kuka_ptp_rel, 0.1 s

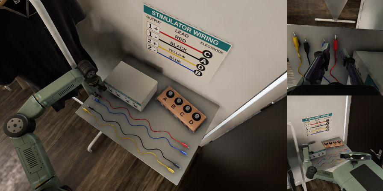R joints -62 109 90 85 71 92 73, 760 180 49, 0 0 -100, 100 -9 0, 28. Torso joints 591. Base. Camera 441 -267 1020, 39 19 -90, 44 -90 0

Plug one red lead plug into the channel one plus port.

; hold
